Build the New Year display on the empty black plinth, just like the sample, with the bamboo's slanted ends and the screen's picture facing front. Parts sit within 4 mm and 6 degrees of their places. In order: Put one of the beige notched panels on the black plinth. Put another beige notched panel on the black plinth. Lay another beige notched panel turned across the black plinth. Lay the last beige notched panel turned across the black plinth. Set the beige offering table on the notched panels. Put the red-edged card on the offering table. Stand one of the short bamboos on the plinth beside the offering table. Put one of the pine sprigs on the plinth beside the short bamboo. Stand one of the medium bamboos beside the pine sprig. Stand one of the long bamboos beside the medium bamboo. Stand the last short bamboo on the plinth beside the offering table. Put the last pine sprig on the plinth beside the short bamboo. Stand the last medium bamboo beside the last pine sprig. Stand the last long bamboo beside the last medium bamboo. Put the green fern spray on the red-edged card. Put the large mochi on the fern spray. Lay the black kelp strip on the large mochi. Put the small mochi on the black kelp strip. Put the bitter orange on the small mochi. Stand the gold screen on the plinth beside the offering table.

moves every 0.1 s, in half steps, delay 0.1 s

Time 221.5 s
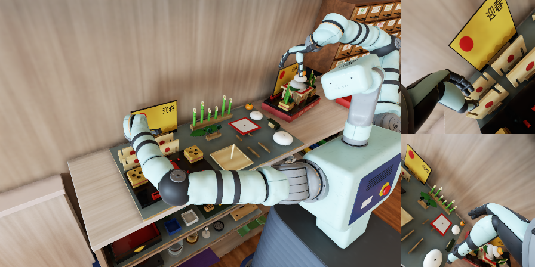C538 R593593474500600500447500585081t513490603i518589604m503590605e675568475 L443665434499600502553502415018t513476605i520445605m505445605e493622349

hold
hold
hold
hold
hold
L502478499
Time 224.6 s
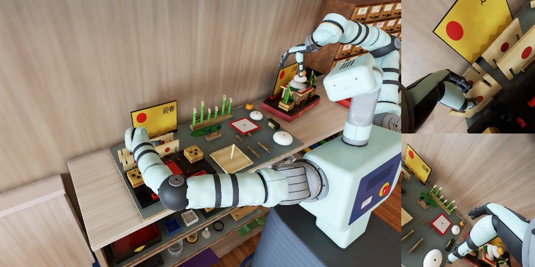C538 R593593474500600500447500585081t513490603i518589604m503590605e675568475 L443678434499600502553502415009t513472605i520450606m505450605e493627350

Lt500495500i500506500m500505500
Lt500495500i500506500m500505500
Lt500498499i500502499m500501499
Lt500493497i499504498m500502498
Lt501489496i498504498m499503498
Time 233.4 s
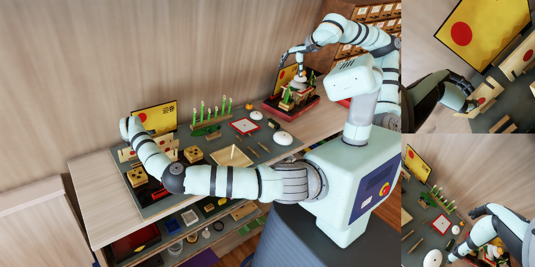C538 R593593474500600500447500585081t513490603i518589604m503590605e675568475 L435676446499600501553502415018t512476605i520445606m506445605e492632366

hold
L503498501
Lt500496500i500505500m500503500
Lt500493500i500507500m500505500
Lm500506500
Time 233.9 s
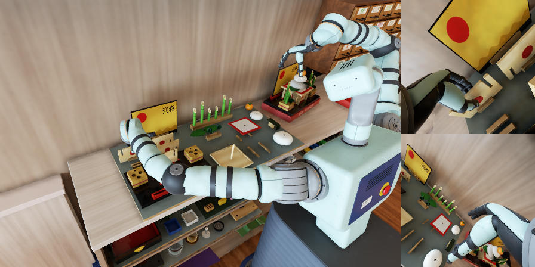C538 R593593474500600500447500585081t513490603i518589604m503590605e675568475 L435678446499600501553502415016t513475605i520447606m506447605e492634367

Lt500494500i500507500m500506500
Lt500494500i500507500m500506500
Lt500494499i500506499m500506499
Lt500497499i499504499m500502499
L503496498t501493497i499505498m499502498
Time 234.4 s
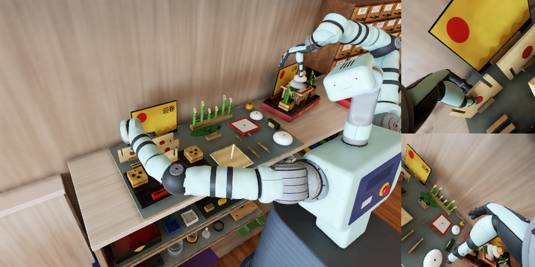C538 R593593474500600500447500585081t513490603i518589604m503590605e675568475 L435678446499600501553502415003t513470606i521455606m506454606e492634366

Lt501489496i498506498m499503498
hold
hold
L504486499
L504478499
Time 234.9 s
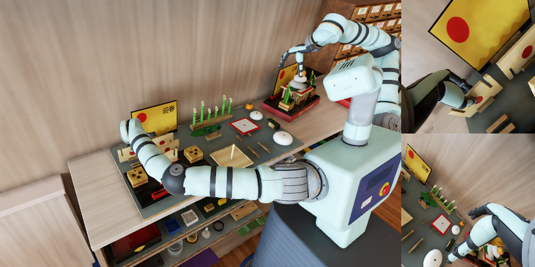C538 R593593474500600500447500585081t513490603i518589604m503590605e675568475 L435678446499600501553502415002t512469605i520455606m505454605e492634366

L503476498
L503478498
L503486501
L503492501
hold
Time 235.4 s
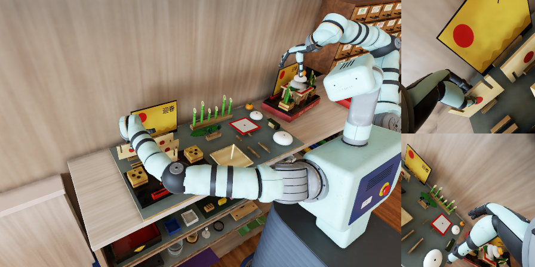C538 R593593474500600500447500585081t513490603i518589604m503590605e675568475 L435674446499600501553502415002t512469605i520455606m505454605e492632366

hold
hold
L503476498
L505452497
L517432493
L530422484500498500500
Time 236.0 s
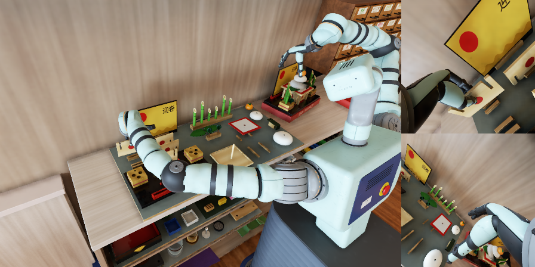C538 R593593474500600500447500585081t513490603i518589604m503590605e675568475 L436667445499600501553502415002t512469605i520455606m505454605e492630366

L555426467502496499500
L581438452502496499500
L598458442502496499500
L608478438502494499500
L611494436503494498500
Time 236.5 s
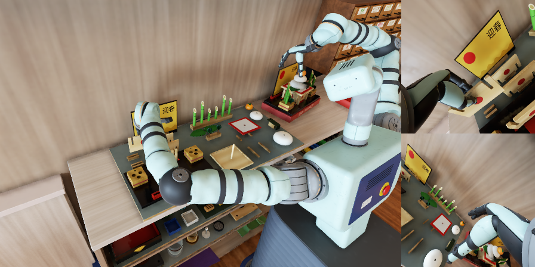C538 R593593474500600500447500585081t513490603i518589604m503590605e675568475 L455652433497600503557504418002t512469605i520455606m505454605e494617346

L609508437502494496500
L605526440501496497500
L595544447501496497500
L568560461e522476480
L540566477501498497500
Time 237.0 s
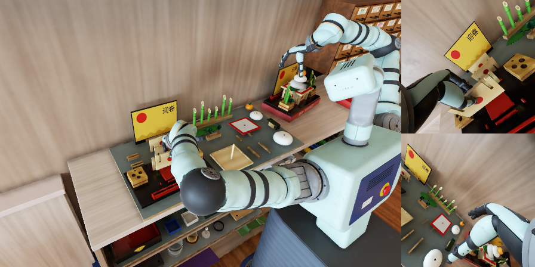C538 R593593474500600500447500585081t513490603i518589604m503590605e675568475 L481660417497600505561506421002t512469605i520455606m505454605e507596327

L519554489
L508536497
L504516499
L503504498
hold
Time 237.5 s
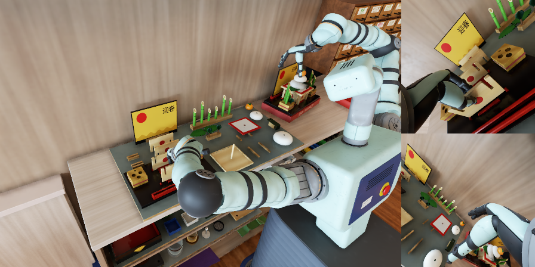C538 R593593474500600500447500585081t513490603i518589604m503590605e675568475 L485671415498600505562505421002t512469605i520455606m505454605e506598327

hold
hold
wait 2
L503496501
L501496502500498500500
L498498501
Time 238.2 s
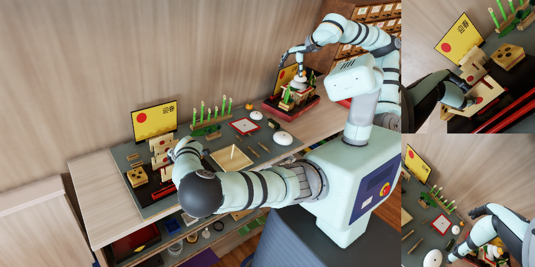C538 R593593474500600500447500585081t513490603i518589604m503590605e675568475 L485671415498600505561505421002t512469605i520455606m505454605e506598327

hold
hold
L504500499t503490497
L504502499
L502504499
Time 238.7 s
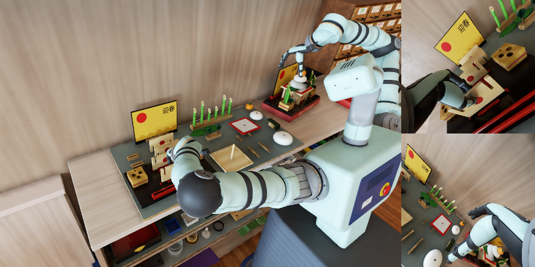C538 R593593474500600500447500585081t513490603i518589604m503590605e675568475 L484672416498600505562505422002t512469605i520455606m505454605e506599327

L502504499501500502500
L504504499
L506504498502500503500
L503504498
L503502498
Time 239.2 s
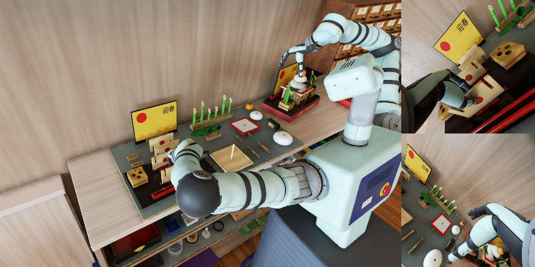C538 R593593474500600500447500585081t513490603i518589604m503590605e675568475 L484674416497600506562507422002t512469605i520455606m505454605e505599327

hold
L502498499
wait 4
L503498501
hold
hold
L502498499t501493498i499505498m500503499
Lt500498499i500502499m500501499
Lt500501500i500499500m500499500
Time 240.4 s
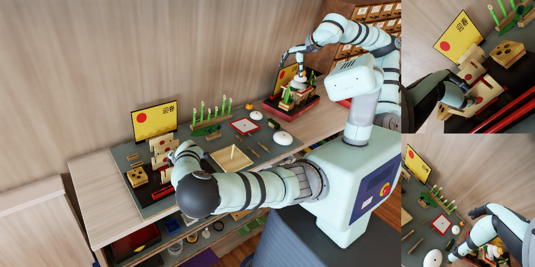C538 R593593474500600500447500585081t513490603i518589604m503590605e675568475 L484675416496600507562507422002t512469605i520455606m505454605e505600327

Lt500501500i500498500m500498500
Lt500502500i500498500m500498500
Lt500502500i500497500m500497500
Lt500505500i499493500m500495500
Lt501505500i499491500m500494500
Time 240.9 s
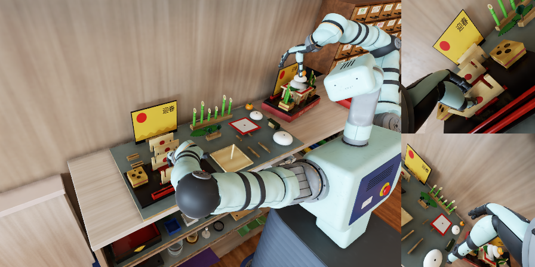C538 R593593474500600500447500585081t513490603i518589604m503590605e675568475 L484675416497600506562507422008t512472605i521452606m505451605e505600327

Li499493500
Li500497500
Li500500499
hold
L503494501
L504480499
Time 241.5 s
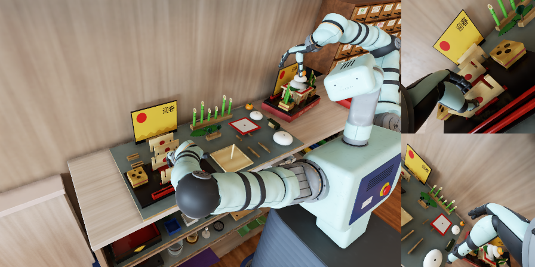C538 R593593474500600500447500585081t513490603i518589604m503590605e675568475 L484675416497600506562507422018t513476605i520446605m505445605e505600327

L503458498
L502432496500502500500
L504408495499506498500
L509394489496514498500
L512388482493520497500e538470474
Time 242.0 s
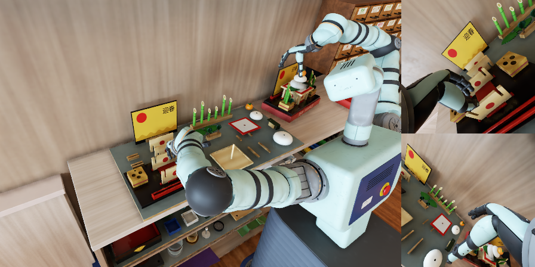C538 R593593474500600500447500585081t513490603i518589604m503590605e675568475 L485658415497600506559506420018t513476605i520446605m505445605e510593324

L514392478493520497500e533484475
L513402477495518496500e526490477
L511420478495514496500
L511438480496510498500
L509470484497506499500
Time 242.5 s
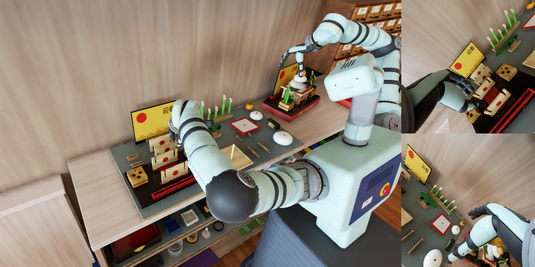C538 R593593474500600500447500585081t513490603i518589604m503590605e675568475 L488633409500600501546501411018t513476605i520446605m505445605e520587317

L508496490
hold
hold
L501498497
hold
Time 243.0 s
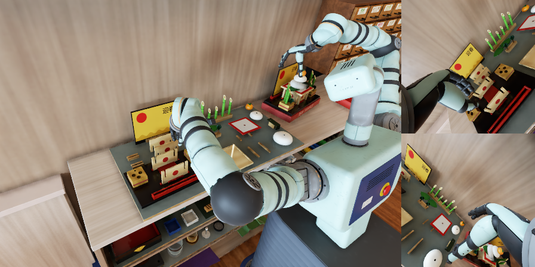C538 R593593474500600500447500585081t513490603i518589604m503590605e675568475 L488632407500600500544500410018t513476605i520446605m505445605e522587316

hold
hold
L503494501501502502500
L498492504503506508500
L490490507504510517500
L485486510504512524500
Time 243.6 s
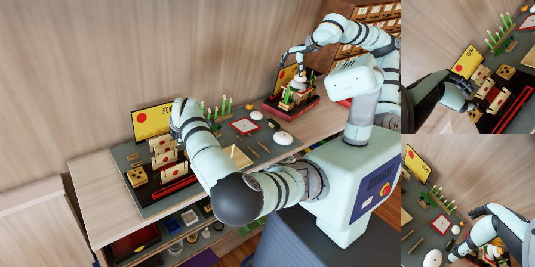C538 R593593474500600500447500585081t513490603i518589604m503590605e675568475 L487631408496600502541503409018t513476605i520446605m505445605e522587316

L483478514505518533500
L479470519507524542500
L478464525510528549500e491518497
L480456531511534558500e489520495
L482444534510538568500e491518497
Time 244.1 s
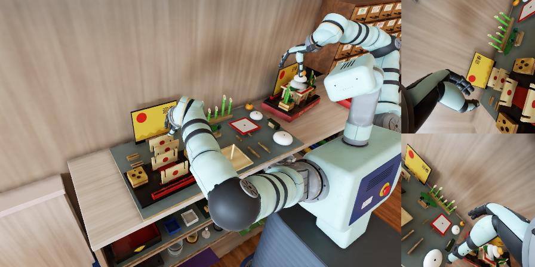C538 R593593474500600500447500585081t513490603i518589604m503590605e675568475 L480624414461591514516522404018t513476605i520446605m505445605e520589315

L492434537509540576500e491516497
L504426541510544585500e489518498
L517420542509548594500e487518499
L524422539502546601500e486518500
L523434530496540610500e486516505
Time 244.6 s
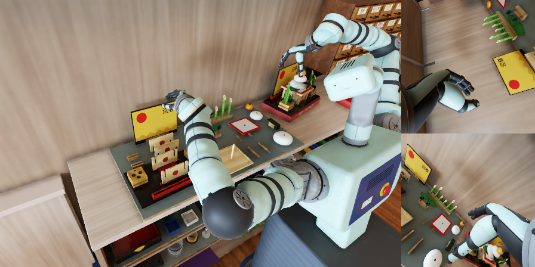C538 R593593474500600500447500585081t513490603i518589604m503590605e675568475 L479603426420537547456518412018t513476605i520446605m505445605e518594314

L515452521488532617500e486516505
L511468516480526623500e486514507
L520480518475524626500
L538492520476526628500
L559506522478534630500
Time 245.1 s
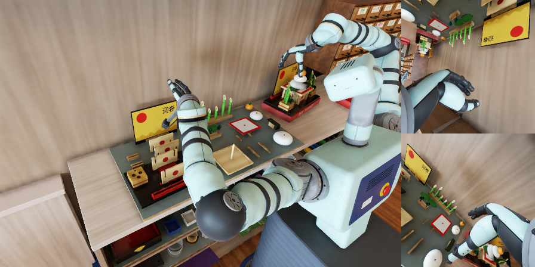C538 R593593474500600500447500585081t513490603i518589604m503590605e675568475 L484592433444458572453445431018t513476605i520446605m505445605e515597314

L576522523476540628500
L583540518477544625500e484514511
L581558512477546625500e482514512
L573574503475546622500e485512513
L559586494474548617500e485510513
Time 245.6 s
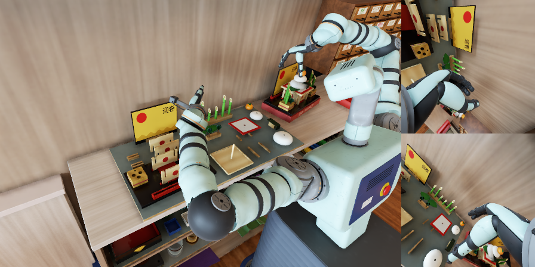C538 R593593474500600500447500585081t513490603i518589604m503590605e675568475 L508603438538462584525417451018t513476605i520446605m505445605e512601316

L541594486475550615500e486508515
L522594480473548609500e486504515
L506594474471546603500e487506514
L490584471472544597500e487504514
L477576470472542590500e489504515
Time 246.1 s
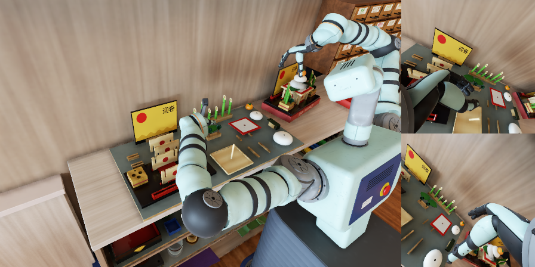C538 R593593474500600500447500585081t513490603i518589604m503590605e675568475 L515633432571544555570459442018t513476605i520446605m505445605e509603319

L467562469472538583500e490500514
L462552470471534574500e489504515
L460538474473530567500e490500514
L460528477476526557500e492498513
L462518480478520549500e492500510
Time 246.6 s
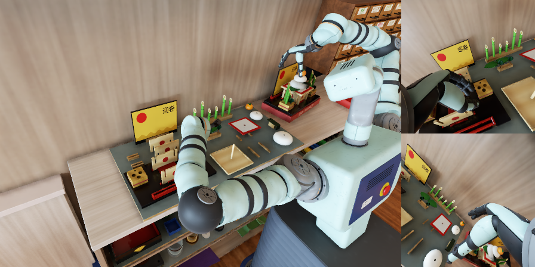C538 R593593474500600500447500585081t513490603i518589604m503590605e675568475 L503651423532593519564493423018t513476605i520446605m505445605e507604322

L466510482481516542500
L474504487485514535500
L482502491488510525500
L490500492492506517500
L497496495
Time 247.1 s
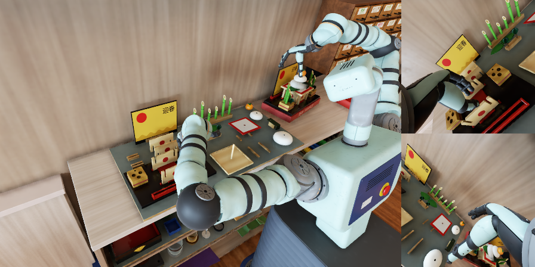C538 R593593474500600500447500585081t513490603i518589604m503590605e675568475 L494654419501600502554501416018t513476605i520446605m505445605e506604323

hold
L502496499498500501500
hold
L503498501500500500500
L499492503
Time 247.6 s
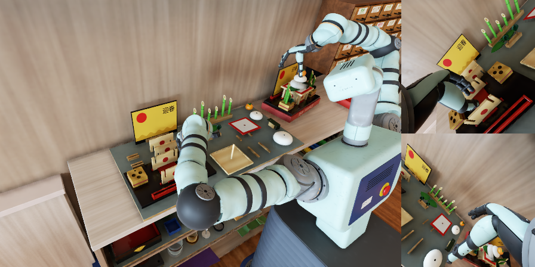C538 R593593474500600500447500585081t513490603i518589604m503590605e675568475 L493654418499600501553502415018t513476605i520446605m505445605e506604323

L492480510
L478474525
L455482548
L438496569
L432508581e469478592
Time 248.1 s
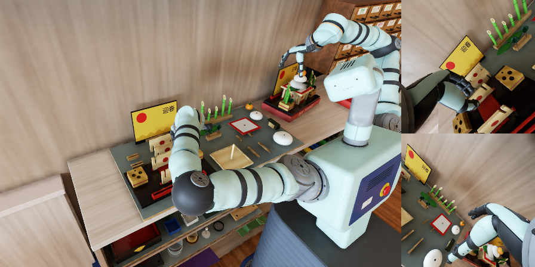C538 R593593474500600500447500585081t513490603i518589604m503590605e675568475 L486650427500600501553501415018t513476605i520446605m505445605e503602330

L435518586e473480599
L449528588
L468542578
L489554554
L502556530
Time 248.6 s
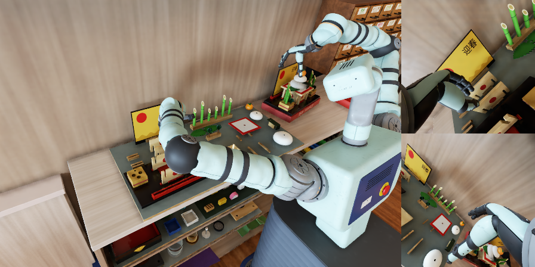C538 R593593474500600500447500585081t513490603i518589604m503590605e675568475 L472660450500600501553501415018t513476605i520446605m505445605e496599356

L504544512
L504528502
L504512499
hold
hold
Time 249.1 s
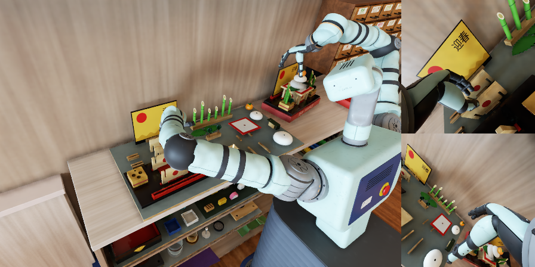C538 R593593474500600500447500585081t513490603i518589604m503590605e675568475 L472669453499600501553502415018t513476605i520446605m505445605e495602362

hold
hold
L502508499
L502522496
L502530496
L502530499503500501500
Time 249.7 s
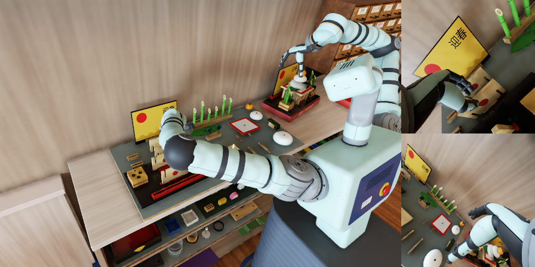C538 R593593474500600500447500585081t513490603i518589604m503590605e675568475 L472673452499600501553502415018t513476605i520446605m505445605e495603362

L502524499
L503514501
L504506499
hold
hold
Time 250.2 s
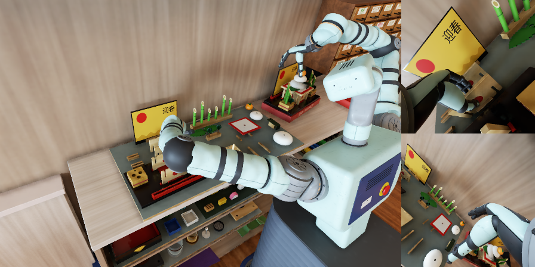C538 R593593474500600500447500585081t513490603i518589604m503590605e675568475 L472678452499600503553503415018t513476605i520446605m505445605e494606363

Lt500496500i500502500m500503500
Lt500494500i500504500m500505500
Lt500494500m500505500
Lt500494500i500504500m500505500
Lt500494500i500504500m500505500
Lt499494500i500504500m500505500
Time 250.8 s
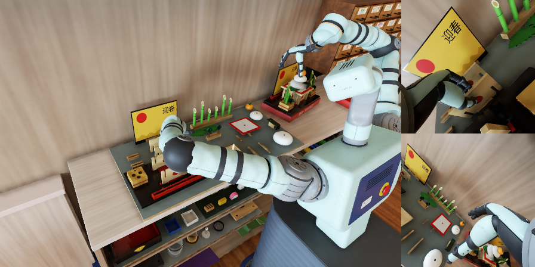C538 R593593474500600500447500585081t513490603i518589604m503590605e675568475 L472678452499600503553503415007t513470605i520450605m505451605e494606363

Lt500497499i500504500m500501499
L502496499t500499499i500505500m500500499
Lt500494498i500501500m500503499
Lt501489496i499502498m500506498
Lt501487496i499502498
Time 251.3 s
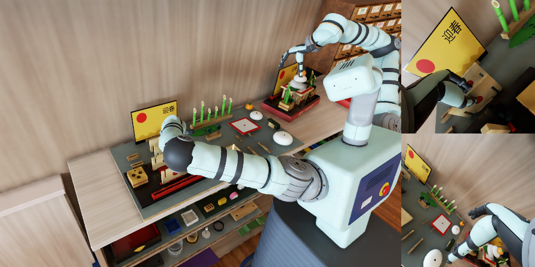C538 R593593474500600500447500585081t513490603i518589604m503590605e675568475 L472678452499600503553503415003t513468605i520453606m506453606e494606363

L503488498t501489497
L503480498i499504499
L503476501
L503478501
L502486499
